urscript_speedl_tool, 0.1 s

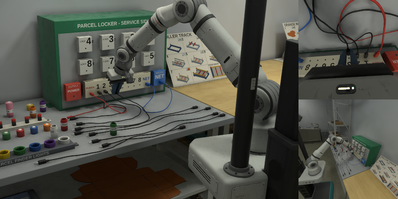R -145 537 1668, -25 88 40, -84 0 -55, 11. Base. Camera 618, 1 33 95, 100 -2 0

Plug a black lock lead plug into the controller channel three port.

speedl(in_tool([-0.024, -0.004, 0.010, 0.00, 0.00, 0.00]), a=5)
rq_move(255)
set_base([0.000, 0.000, 0.00])
